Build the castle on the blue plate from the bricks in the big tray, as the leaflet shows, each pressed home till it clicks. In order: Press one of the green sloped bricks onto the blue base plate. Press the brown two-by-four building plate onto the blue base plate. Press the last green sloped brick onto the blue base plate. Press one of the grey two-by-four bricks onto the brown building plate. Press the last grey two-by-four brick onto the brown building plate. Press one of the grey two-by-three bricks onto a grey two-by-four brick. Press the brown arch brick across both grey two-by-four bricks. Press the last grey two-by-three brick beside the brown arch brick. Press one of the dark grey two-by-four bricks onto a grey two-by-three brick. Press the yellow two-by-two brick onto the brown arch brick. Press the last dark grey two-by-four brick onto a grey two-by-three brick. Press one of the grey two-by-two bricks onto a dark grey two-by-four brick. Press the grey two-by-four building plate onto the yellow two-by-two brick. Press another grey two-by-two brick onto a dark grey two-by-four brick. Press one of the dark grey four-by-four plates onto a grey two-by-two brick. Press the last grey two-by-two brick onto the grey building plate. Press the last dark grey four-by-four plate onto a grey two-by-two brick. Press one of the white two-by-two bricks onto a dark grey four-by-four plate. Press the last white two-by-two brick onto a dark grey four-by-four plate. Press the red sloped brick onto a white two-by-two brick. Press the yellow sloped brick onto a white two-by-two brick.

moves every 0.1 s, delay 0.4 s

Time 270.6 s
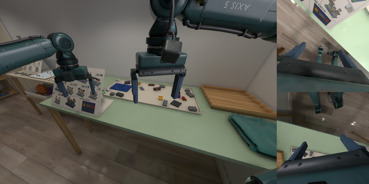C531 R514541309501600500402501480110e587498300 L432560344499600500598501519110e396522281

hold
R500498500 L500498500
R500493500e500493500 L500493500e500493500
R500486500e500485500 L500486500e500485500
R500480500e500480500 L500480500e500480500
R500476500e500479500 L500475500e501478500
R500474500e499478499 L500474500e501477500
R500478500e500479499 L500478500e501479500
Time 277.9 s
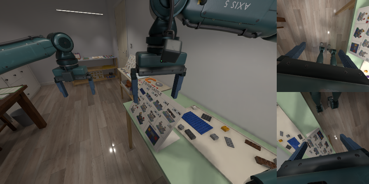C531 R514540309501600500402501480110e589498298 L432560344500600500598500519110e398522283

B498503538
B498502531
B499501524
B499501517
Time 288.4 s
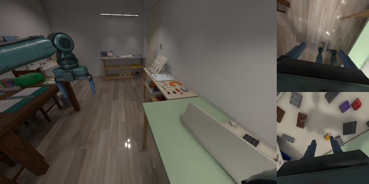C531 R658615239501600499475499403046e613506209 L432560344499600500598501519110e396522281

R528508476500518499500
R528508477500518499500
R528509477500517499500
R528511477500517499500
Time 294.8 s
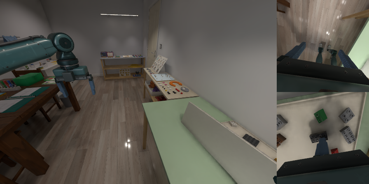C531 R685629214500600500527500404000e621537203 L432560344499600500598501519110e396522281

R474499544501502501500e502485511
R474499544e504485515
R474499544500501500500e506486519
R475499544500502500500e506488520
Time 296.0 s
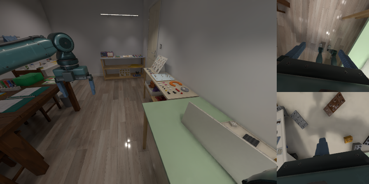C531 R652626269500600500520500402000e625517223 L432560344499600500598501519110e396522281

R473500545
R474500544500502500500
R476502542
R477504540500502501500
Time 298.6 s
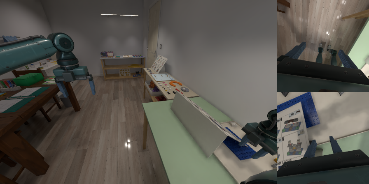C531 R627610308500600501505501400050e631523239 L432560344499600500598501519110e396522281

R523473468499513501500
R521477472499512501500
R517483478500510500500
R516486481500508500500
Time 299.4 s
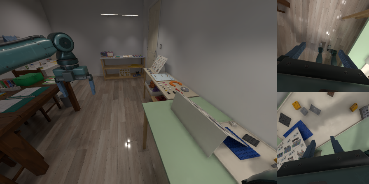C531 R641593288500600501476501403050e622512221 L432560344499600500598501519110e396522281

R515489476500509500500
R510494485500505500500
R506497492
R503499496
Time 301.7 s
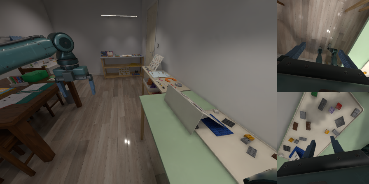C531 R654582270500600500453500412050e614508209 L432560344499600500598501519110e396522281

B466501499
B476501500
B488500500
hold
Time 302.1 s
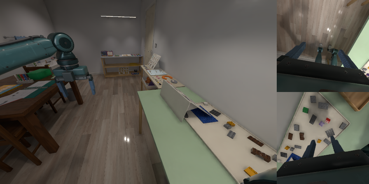C531 R654582270500600501453500412050e614508209 L432560344499600500598501519110e396522281

hold
hold
hold
hold
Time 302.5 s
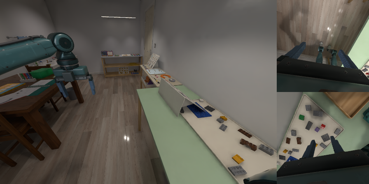C531 R654582270500600501453501412050e614508209 L432560345499600500598501519110e396522281

hold
hold
hold
Re503509496
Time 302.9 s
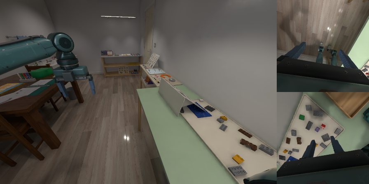C531 R654582270500600500453500412050e614508209 L432560344499600500598501519110e396522281

Re505519491
Re506522491
Re506523492
R499501502e506524493
R494502515505500501500e508527496
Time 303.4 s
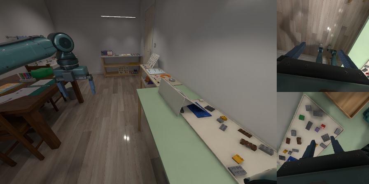C531 R654582270500600500453500412050e615512207 L432560344499600500598501519110e396522281

R487503532511500502500e509523501
R484505541514499502500e508517504
R482507543514499502500e508515506
R482507542514500503500
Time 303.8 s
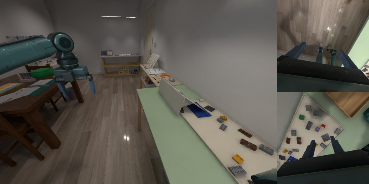C531 R654582270500600501453501412050e617520204 L432560344499600500598501519110e396522281

R483508541515500503500
R483508540515499502500
R482509540514499502500
R482510540514499502500
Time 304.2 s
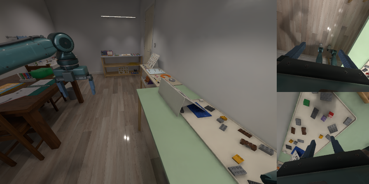C531 R647584287497598519454516413050e621529206 L432560344499600500598501519110e396522281

R483510539515499503500
R484510537515500503500
R483510538515500502500
R484511537514499502500
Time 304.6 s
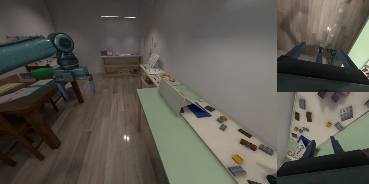C531 R639588305493591540453532418050e624534210 L432560344499600500598501519110e396522281

R484511536514499502500e507512516
R485511535514500502500e507512517
R485511535515500502500e507511519
R486511534515500502500e507508523
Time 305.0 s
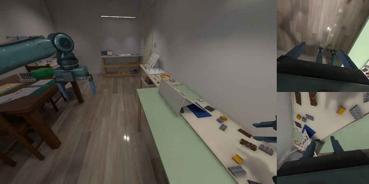C531 R631593322489580559452548427050e628539215 L432560344499600500598501519110e396522281

R486511533514500502500e506509525 Le500501501
R486510533514499502500e505512527
R487510532514499502500e504516526 Le500501501
R491509526512500501500e501520520
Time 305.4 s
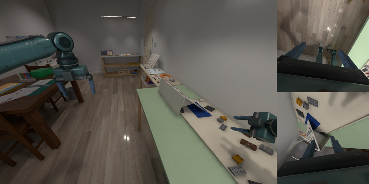C531 R623598340485562577450563440050e632544227 L432560344499600500598501519110e396522281

R494506519509501501500e500521511
R495505514507500501500e496529504
R496505514506500501500
R503503513505502499500e500504512
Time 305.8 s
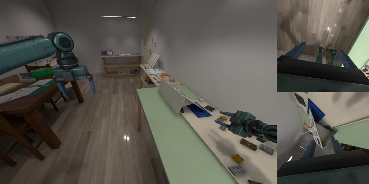C531 R617602353482546587449571452050e633549236 L432560344499600500598501519110e396523281

R500503511505501500500e506471524
R490503510505498502500e505469529
R488503509505497502500e501485525
R495502509505499501500e500491518
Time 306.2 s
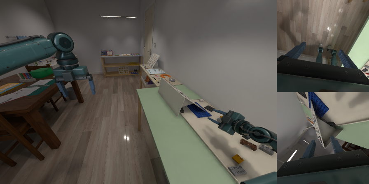C531 R615604361482534592447576462050e632561240 L432560344499600500598501519110e396523281

R497502509505500501500
R496503515507500501500
R494504522511500501500
R493504526514500502500e486495554 Le500499500
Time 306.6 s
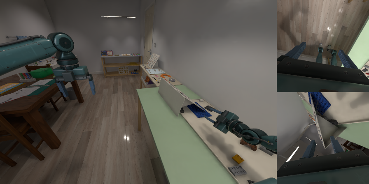C531 R612606366481527594447578467050e633552250 L432560344499600500598501519110e396523281

R492504527514499502500e482505550
R491505525510499502500e483512538
R493502524505500501500
R496503517
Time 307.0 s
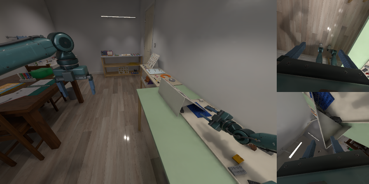C531 R610607373480515597445580476050e631548265 L432560344499600500598501519110e396523281

hold
hold
hold
hold
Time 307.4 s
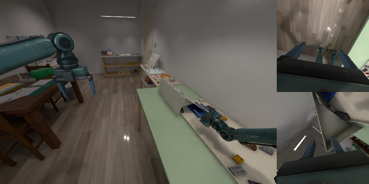C531 R606609385479499598443581488050e623552284 L432560344499600500598501519110e396523281

R500500503
R498498515e496506506
R496497528e491511513
R494499534e486512519
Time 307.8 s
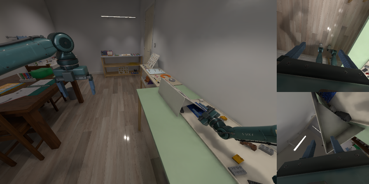C531 R606609386479500598443581488050e623552284 L432560344499600500598501519110e396523281

R493500534
R494500530
R495499525
R497500517
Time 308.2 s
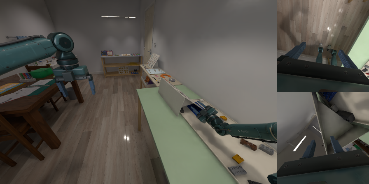C531 R605609394479500598443581488050e619555289 L432560344499600500598501519110e396522281

R498500510
R499500505
hold
hold
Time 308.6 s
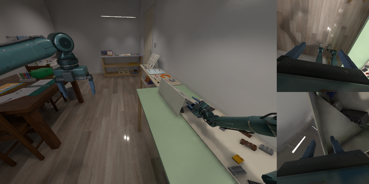C531 R603608406479500598443581488050e613558296 L432560344499600500598501519110e396523281

hold
R500500499500500500460
R500500500500500500460
R500500500500500500460
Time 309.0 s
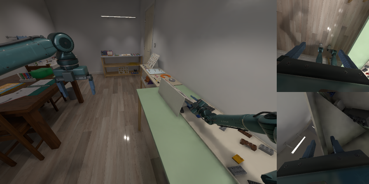C531 R602609409479500598443581488050e611559298 L432560344499600500598501519110e396523281

R500500500500500500460
hold
hold
hold
hold
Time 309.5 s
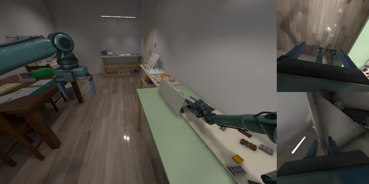C531 R602609409479500598443581488032e611559298 L432560344499600500598501519110e396523281

R498498500501500498500
R495494499501500496500
R491490498502500492500
R485487497503500488500
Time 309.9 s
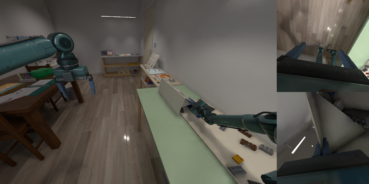C531 R602609408479500598443581488003e612559298 L432560344499600500598501519110e396523281

R481487496504500485500
R479488496505499484500
R478489496505499483500
R475490496505499483500
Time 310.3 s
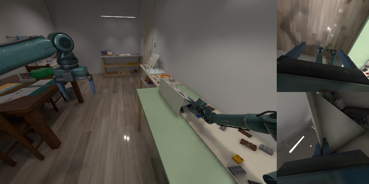C531 R600607408480501598449585489003e613557297 L432560344499600500598501519110e396523281

R474492496505500484500e498494503
R472494496505500484500
R470495497505499484500
R469497497506498484500
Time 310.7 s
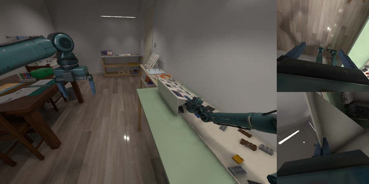C531 R591602406480501598472596493003e615554295 L432560344499600500598501519110e396523281

R469498497506498483500
R470501497505499483500e489499512
R469502497505500484500e488501512
R469503497506500484500e489508509
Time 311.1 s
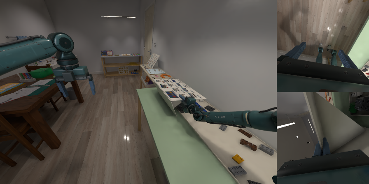C531 R579600404481501598496600498003e614553296 L432560344499600500598501519110e396523281

R469506497506499484500
R470508497505499484500
R471509498504500483500
R472510498504500483500
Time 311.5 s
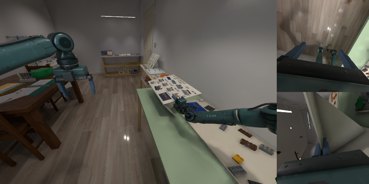C531 R563600403480500598526597505003e608554302 L432560344499600500598501519110e396522281

R474511497505499483500
R476513497505499483500
R477515497505500484500
R479516497505500484500e482514507
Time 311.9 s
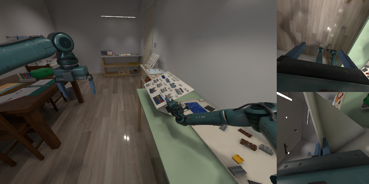C531 R550605402480500598550586510003e601557308 L432560344499600500598501519110e396523281

R482516497504500484500
R486516497504500486500
R489514497504499489500
R493510498503500491500
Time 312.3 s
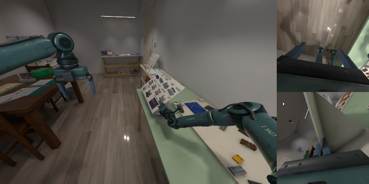C531 R541610401480500598568572514003e594560311 L432560344499600500598501519110e396523281

R496506499503500495500
hold
R499500500502500500500
hold
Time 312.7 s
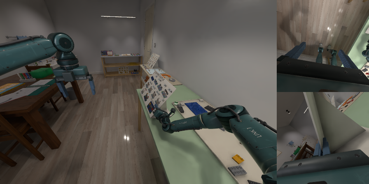C531 R534618399480500598582555517003e588565313 L432560344499600500598501519110e396523281

hold
R500500500500501500533
hold
R500500499501500500500
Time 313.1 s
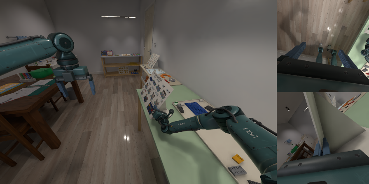C531 R533620399480500598585550517003e586566314 L432560344499600500598501519110e396523281

hold
hold
hold
hold
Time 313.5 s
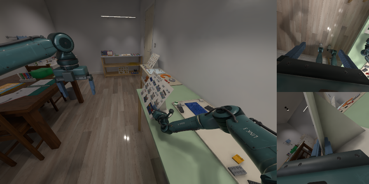C531 R533620399480501598585550517022e586566314 L432560344499600500598501519110e396523281

hold
R501500496
R502501489e510504494
R505500479e516505491
R507500470
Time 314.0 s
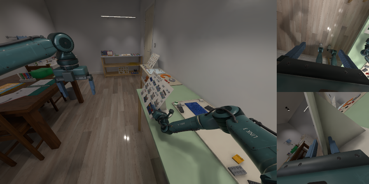C531 R533620399480500598585550517036e586566314 L432560344499600500598501519110e396523281

R507500463
R508501458
R509498461
R509494470e515495491
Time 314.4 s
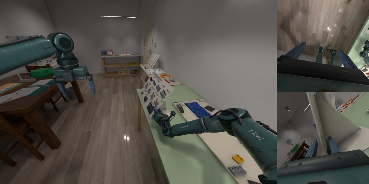C531 R534620392480500598585550517036e590567311 L432560344499600500598501519110e396523281

R503493483499497500500e513492493
R494494498496491500500e514493491
R489495505494487499500e513491492
R489496505494486499500
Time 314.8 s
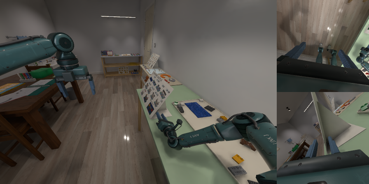C531 R539619374480500598585550517036e601566305 L432560344499600500598501519110e396523281

R490496503493486498500
R492498501492486497500
R494499499492487497500
R497500498492488496500e507485496
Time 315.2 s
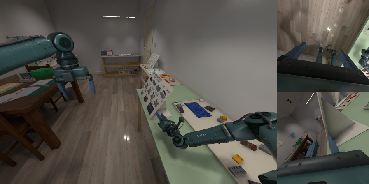C531 R535616374464508593581551527036e607561302 L432560344499600500598501519110e396523281

R499501497492489495500
R501502496491490494500
R504503494491490493500
R506503493491490493500
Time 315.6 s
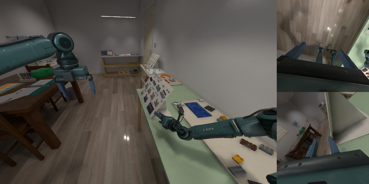C531 R532615374449519584578551536036e610557300 L432560344499600500598501519110e396523281

R509505492490491492500
R512506491490492491500
R516507490490493491500
R519508489490494491500
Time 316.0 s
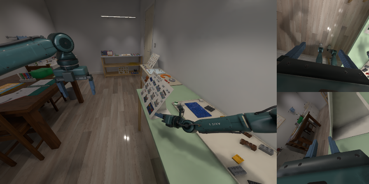C531 R534617371438537569576548542036e614550296 L432560344499600500598501519110e396523281

R521508489489495490500
R523508488489496489500
R526507488489496488500e506490492
R529508487489497488500e509500487
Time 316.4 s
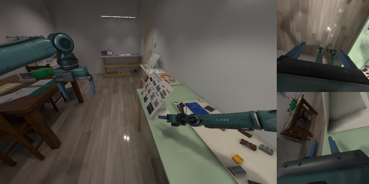C531 R540619367437553557578545544036e617547293 L432560344499600500598501519110e396523281

R532508487489499488500e509502487
R534506486489499488500e508502487
R536506485489500487500e508504487
R538505484488501487500e508504487
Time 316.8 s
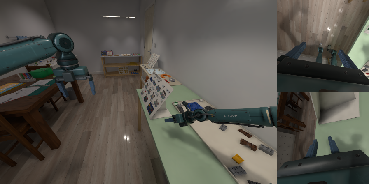C531 R551623362445572543582538542036e620542290 L432560344499600500598501519110e396523281

R539503483488502487500e507500488
R540501482488503486500e506499490
R542500481488504486500e505500490
R543499480488505486500e505500489
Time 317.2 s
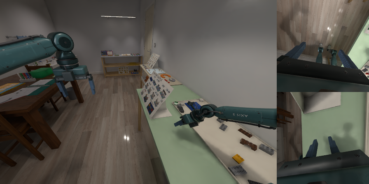C531 R567625356460587529589528537036e624543283 L432560344499600500598501519110e396522281

R538497481490504487500
R530497484492504490500
R523497487493504492500
R521496489494503493500
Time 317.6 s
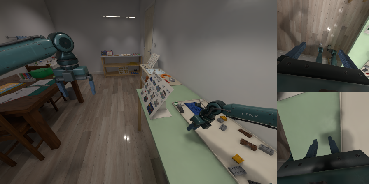C531 R585626347481597514595515528036e627544278 L432560344499600500598501519110e396523281

R516500492496502495500
R507509496498501497500
R502514499
R500511500
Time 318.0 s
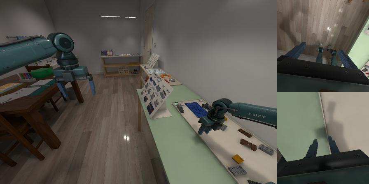C531 R600624340497600502598502521036e629544273 L432560344499600500598501519110e396523281

R499507500
R499503500
hold
hold
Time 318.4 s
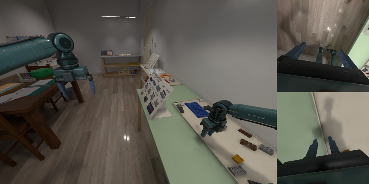C531 R602628339500600500598500520036e628544274 L432560344499600500598501519110e396523281

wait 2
R500510500
R500520500
R500522500
R500519500
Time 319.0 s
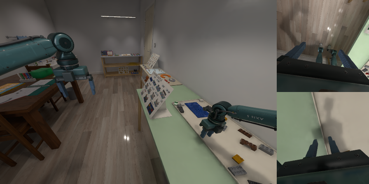C531 R601629339500600500598500520036e628545275 L432560344499600500598501519110e396523281

R500514500
R500509500
R500505500
hold
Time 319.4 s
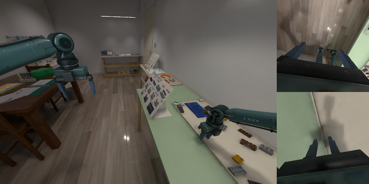C531 R601636339500600500598500520036e627545278 L432560344499600500598501519110e396523281

R500500500e500503498
Re501504497
hold
hold
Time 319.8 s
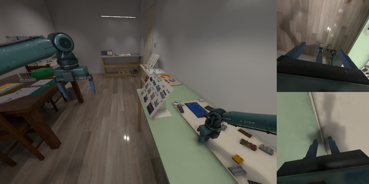C531 R601640339500600500598500520036e626546280 L432560344499600500598501519110e396523281

hold
hold
R500500500500500500464
hold
